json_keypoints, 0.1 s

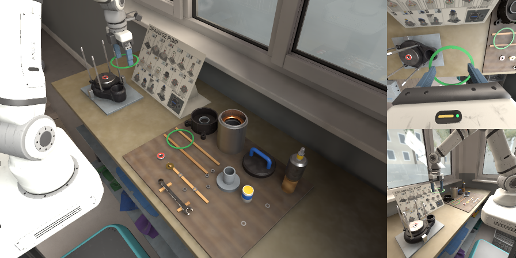R 497 270 271, 1 0 -100, 0 -100 0, 79. Base. Camera 45 -650 809, 49 55 -68, 74 -67 -1
{"arm": {"points": [496.1, 270.1, 390.8, 497.2, 319.3, 270.7, 497.3, 220.2, 271.0]}, "base": [0.0, 0.0, 0.000]}

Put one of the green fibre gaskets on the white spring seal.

{"arm": {"points": [492.9, 335.5, 405.3, 493.8, 387.5, 285.4, 494.0, 284.3, 285.1]}, "base": [-0.1, 0.0, 0.000]}
